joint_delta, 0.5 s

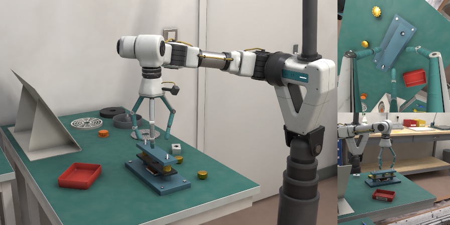R joints 107 22 -84 60 -87 102 -137, 675 -78 132, 0 0 -100, 100 -7 0, 84, tips 0 -48 200, 41 24 199, -42 24 199. Torso joints 255. Camera 1344 970 607, -55 -78 -30, -82 57 -1

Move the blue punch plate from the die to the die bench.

R481506495515492481507501t500500500i500500500m500500500
